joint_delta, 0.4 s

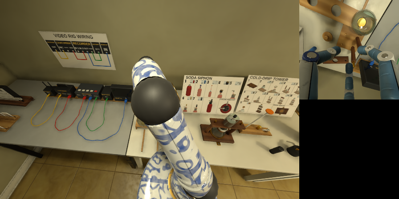R joints -67 30 -51 99 24 63 -74, 465 212 1058, 2 -2 -100, 14 99 -2, 42, tips 0 -29 147, 25 14 147, -25 15 147. Torso joints 582. Base. Camera 16 159 1601, 63 6 -77, 10 -100 0

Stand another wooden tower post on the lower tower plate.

R541580567417545502430499t500500500i500500500m500500500 B500500500
